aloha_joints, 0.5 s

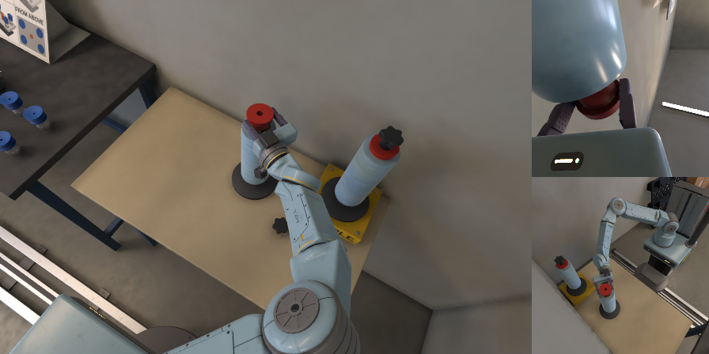R joints 44 66 53 93 56 53 -157, 691 47 1061, 45 90 0, -89 45 -1, 61. Torso joints 570. Camera 304 -171 1648, 43 18 -88, 50 -86 7
[0.775, 1.144, 0.931, 1.626, 0.982, 0.925, -2.745, 0.85, 0.570]

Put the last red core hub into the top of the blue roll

[0.776, 1.159, 0.931, 1.627, 0.983, 0.927, -2.751, 0.81, 0.570]
